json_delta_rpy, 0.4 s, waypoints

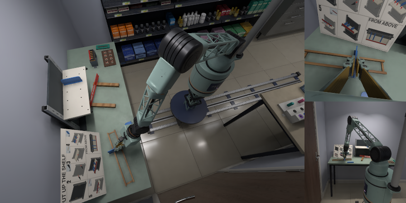R 391 -909 57, 9 -60 -80, -99 -16 0, 3. Base. Camera 613 -739 1121, -43 15 -89, 29 96 2

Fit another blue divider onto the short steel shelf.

{"arm": {"position": {"x": -12.1, "y": -6.8, "z": 76.1}, "rotation": {"roll": -0.1, "pitch": -1.1, "yaw": 0.1}, "grip": 0.00}, "base": {"forward": 0.0, "left": 0.2, "turn_left": 0.0}}
